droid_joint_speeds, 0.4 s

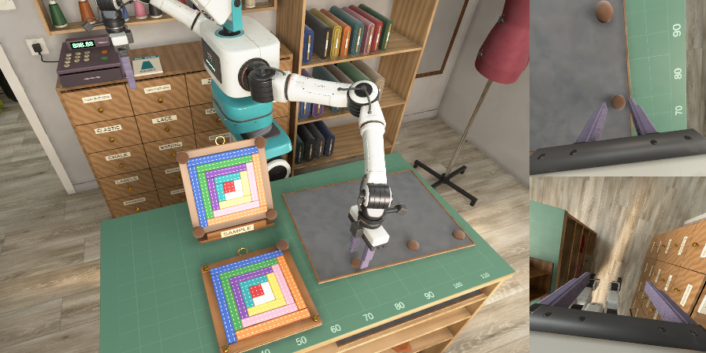R joints 125 30 -99 95 -59 96 -116, 424 -117 343, 0 0 -100, 0 -100 0, 128. L joints 83 136 -110 78 -79 67 -67, -43 721 43, 0 0 -100, 11 99 0, 50. Torso joints 395. Base. Camera 474 1168 939, -31 -67 -68, -91 42 0

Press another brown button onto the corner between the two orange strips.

[0.00, 0.00, 0.00, 0.00, 0.00, 0.00, 0.00, 0.00, 0.08, -0.03, -0.14, -0.04, -0.01, -0.10, -0.01, 0.61, 0.000, 0.000, 0.000, 0.000]
